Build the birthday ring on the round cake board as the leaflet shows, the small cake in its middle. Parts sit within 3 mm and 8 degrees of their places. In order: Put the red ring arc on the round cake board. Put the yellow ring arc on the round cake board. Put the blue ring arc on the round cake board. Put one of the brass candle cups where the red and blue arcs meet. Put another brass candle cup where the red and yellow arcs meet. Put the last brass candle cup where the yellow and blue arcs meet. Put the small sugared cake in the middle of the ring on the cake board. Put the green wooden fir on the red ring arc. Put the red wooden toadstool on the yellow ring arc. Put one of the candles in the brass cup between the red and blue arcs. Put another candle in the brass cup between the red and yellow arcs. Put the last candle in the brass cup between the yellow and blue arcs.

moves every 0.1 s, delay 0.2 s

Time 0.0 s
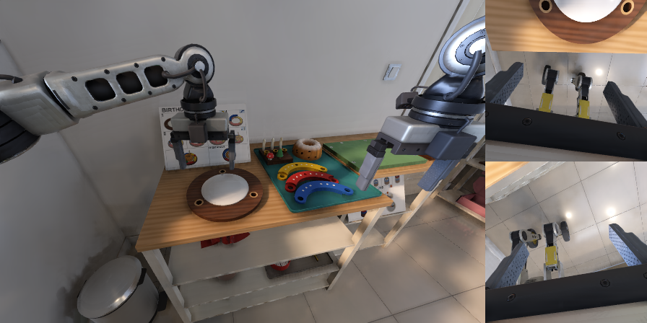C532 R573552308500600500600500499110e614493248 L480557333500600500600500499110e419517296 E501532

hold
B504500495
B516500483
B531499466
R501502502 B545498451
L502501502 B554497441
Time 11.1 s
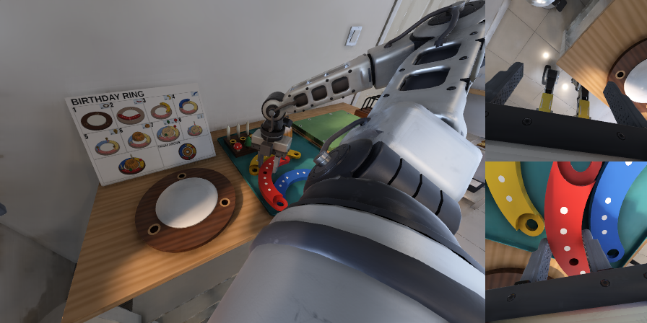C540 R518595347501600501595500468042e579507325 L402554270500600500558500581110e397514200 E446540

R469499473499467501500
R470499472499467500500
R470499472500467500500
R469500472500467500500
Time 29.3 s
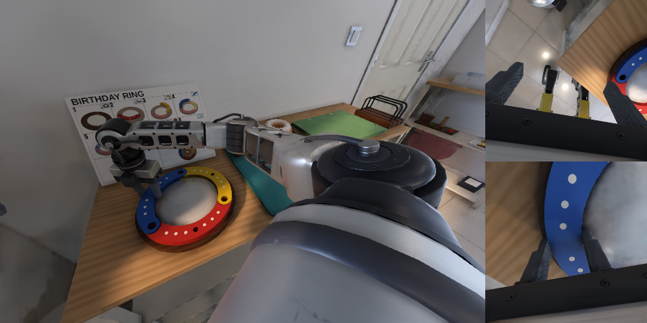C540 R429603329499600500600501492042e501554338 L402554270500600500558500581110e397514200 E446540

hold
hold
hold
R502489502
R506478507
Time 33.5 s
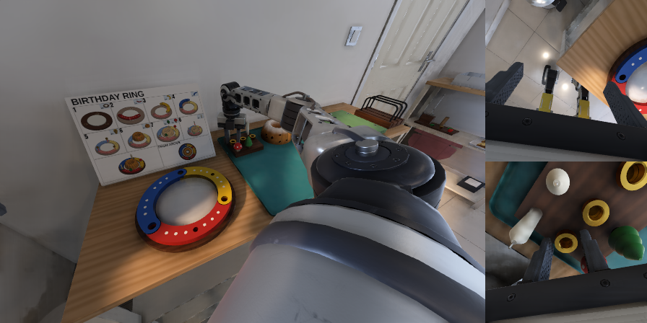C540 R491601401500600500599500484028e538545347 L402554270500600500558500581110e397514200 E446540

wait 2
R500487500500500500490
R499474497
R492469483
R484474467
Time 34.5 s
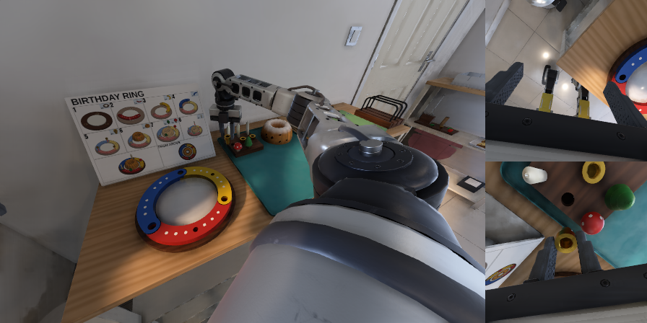C540 R483588386500600501599500484028e543542347 L402554270500600500558500581110e397514200 E446540

R474500448
R474501448
R475501448
R475501449e481504501
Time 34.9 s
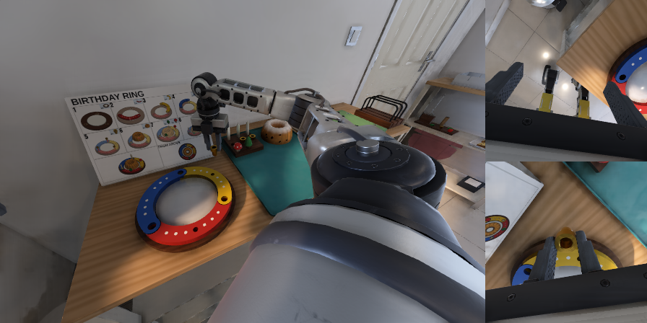C540 R472588364500600500599500484028e541544347 L402554270500600500558500581110e397514200 E446540

R474500449e476503501
R474500449
R475500449
R475500450
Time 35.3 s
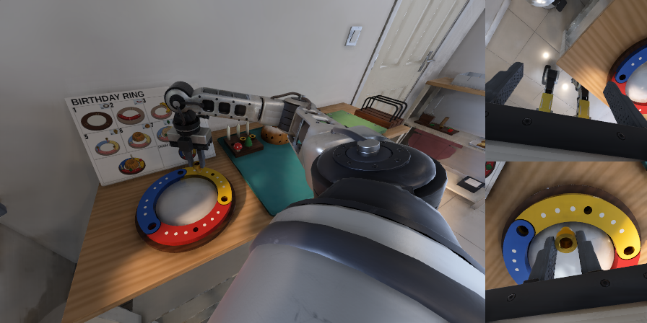C540 R461588342500600500599500484028e531546347 L402554270500600500558500581110e397514200 E446540

R475501451
R476502451e463501493
R477503453e463496492
R479504457
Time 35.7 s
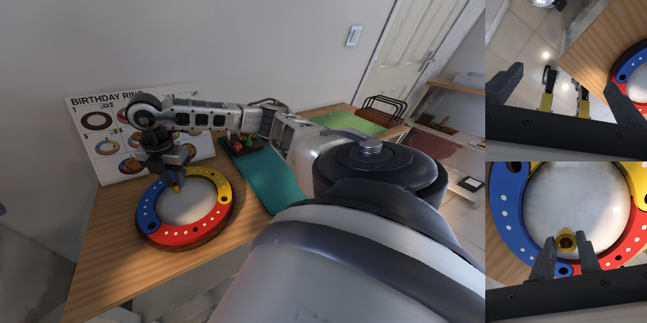C540 R450589318500600500599500484028e515548345 L402554270500600500558500581110e397514200 E446540

R483508466
R489509477
R494506489
hold
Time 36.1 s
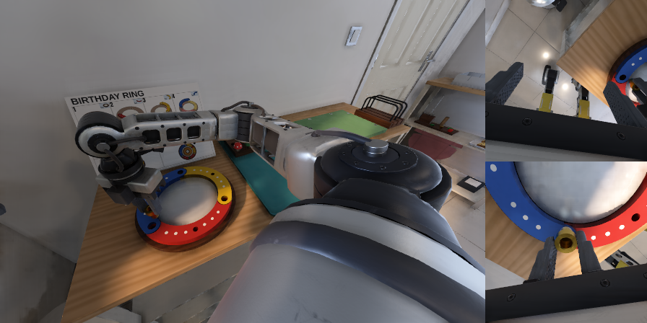C540 R443591304501600500599500484028e503549340 L402554270500600500558500581110e397514200 E446540

hold
hold
hold
R501500500
R501502500
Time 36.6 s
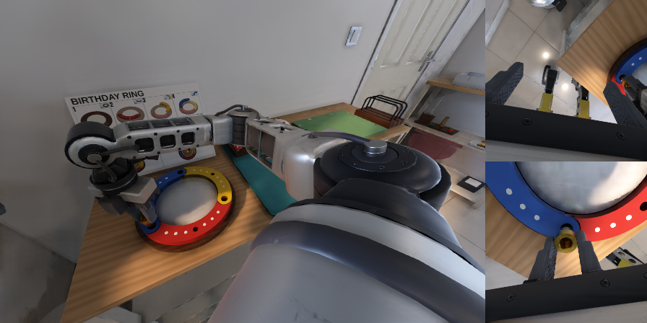C540 R442592302500600500599500484028e502549340 L402554270500600500558500581110e397514200 E446540

R500504500
R500505500
R500505500
R500505500
R500505500
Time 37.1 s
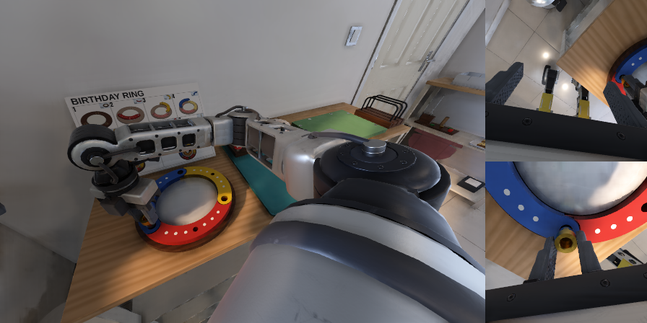C540 R442594302500600500599500484028e502550340 L402554270500600500558500581110e397514200 E446540

R500505500
R500505500
R500505500
R500505500
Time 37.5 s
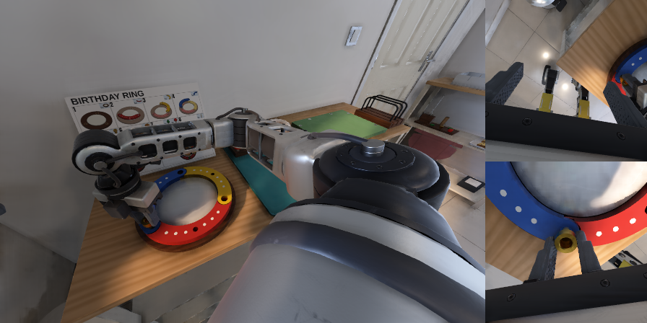C540 R442596302500600500599500484028e503551340 L402554270500600500558500581110e397514200 E446540

R500505500
R500505500
R500505500
R500505500
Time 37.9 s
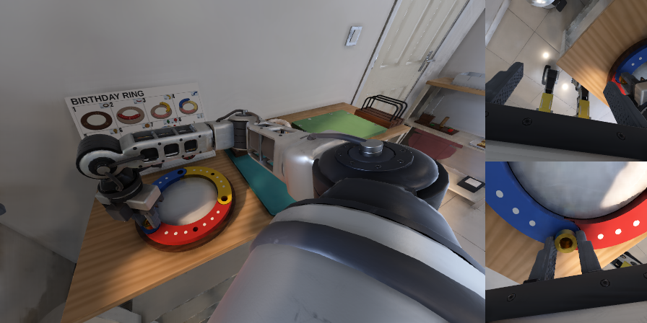C540 R442599302500600500599500484028e503552340 L402554270500600500558500581110e397514200 E446540

hold
R500501500500500500514
R500501500500500500510
hold
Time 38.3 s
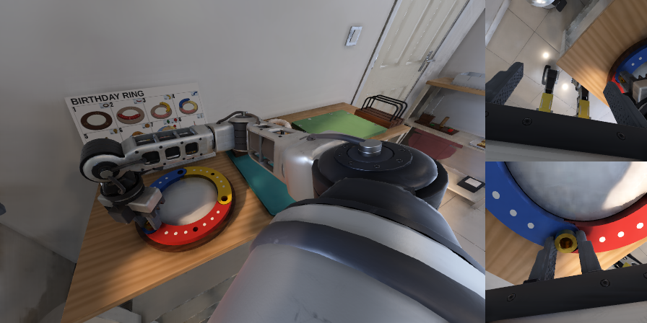C540 R442600302500600500599500484028e503553340 L402554270500600500558500581110e397514200 E446540

R500500500
hold
hold
R502488503
R505478509
